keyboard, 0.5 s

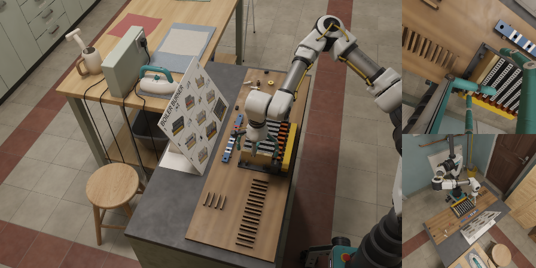R 123 1108 850, -1 100 -1, 31 1 95, 133, tips 0 53 154, 72 41 200, -72 41 200. Base. Camera 1202, -6 74 67, 100 7 0

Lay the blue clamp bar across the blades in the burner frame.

> r26 x1
